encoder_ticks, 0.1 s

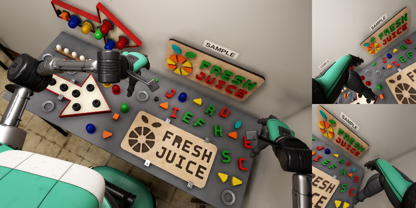R joints 12 101 13 108 94 -70 22, 463 -403 353, 0 1 -100, 100 -1 0, 96, tips 15 -12 123, 21 106 124, 4 106 125, -13 107 122, -28 104 102. L joints 95 22 -58 107 60 -113 68, 460 18 382, 0 0 -100, -100 0 0, 96, tips 15 12 123, 21 -106 124, 4 -106 125, -13 -107 122, -28 -104 102. Torso joints 286. Base. Camera 158 -150 960, 39 12 -91, 43 -90 7
2181,3202,2196,3277,3123,1246,2301,96,15,-12,123,21,106,124,4,106,125,-13,107,122,-28,104,102,3132,2304,1390,3260,2734,768,2826,96,15,12,123,21,-106,124,4,-106,125,-13,-107,122,-28,-104,102,286,0,0,2048

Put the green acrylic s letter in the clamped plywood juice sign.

2181,3203,2196,3278,3123,1246,2302,96,15,-12,123,21,106,124,4,102,125,-13,106,122,-28,104,102,3132,2304,1391,3261,2734,768,2826,96,15,12,123,21,-106,124,4,-106,125,-13,-107,122,-28,-104,102,286,0,0,2048
